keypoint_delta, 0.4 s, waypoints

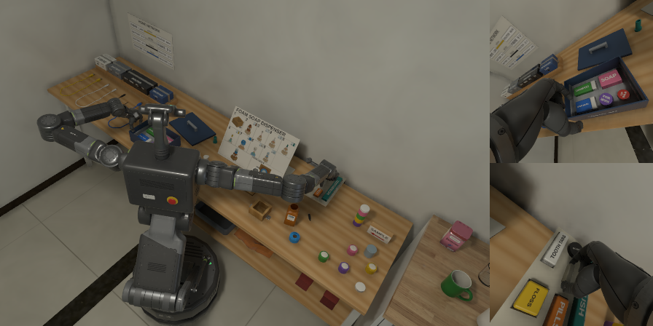R 526 1392 1214, 0 100 -1, 60 1 80, 24, tips 15 19 124, 15 72 125, 6 44 67, -10 40 60, -21 40 54. L -493 1308 1477, 0 100 0, -38 0 -92, 34, tips 15 -13 125, 15 -81 125, 6 -44 74, -10 -41 66, -21 -39 60. Base. Camera 1482, 6 72 69, 100 -8 0

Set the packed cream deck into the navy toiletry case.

R499416502506499512488499488t501517496i502483496m500501496r500501498l500501498 L500500500502500504498500495t500500500i500500500m500500499r500500500l500499499 B500500500
